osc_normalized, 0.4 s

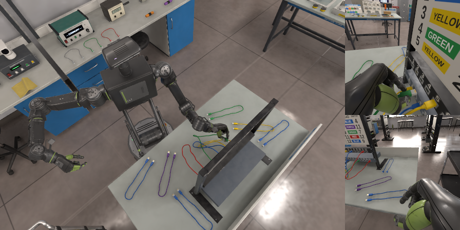R 331 -421 287, -12 63 -77, 98 18 0, 14, tips 15 26 124, 15 67 125, 6 44 74, -10 40 66, -22 39 60. L 561 383 208, 62 18 -77, 28 -96 0, 2, tips 16 -35 124, 16 -58 125, 6 -45 63, -10 -43 56, -22 -42 51. Base. Camera 859 -54 1322, -47 17 -87, 44 90 -6

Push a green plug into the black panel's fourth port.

[0.001, -0.002, -0.001, 0.000, 0.000, 0.000, 0.70, 0.000, 0.000, 0.000, 0.000, 0.000, 0.000, 0.000, 0.000, 0.000, 0.000, 0.000, 0.000, 0.000, 0.000, 0.000, 0.136, 0.033, -0.045, 0.000, 0.000, 0.000, 0.99, -0.010, 0.005, 0.000, 0.000, 0.000, 0.000, 0.000, 0.000, 0.000, 0.000, 0.000, 0.000, 0.000, 0.000, 0.000, 0.000, 0.000, 0.000]
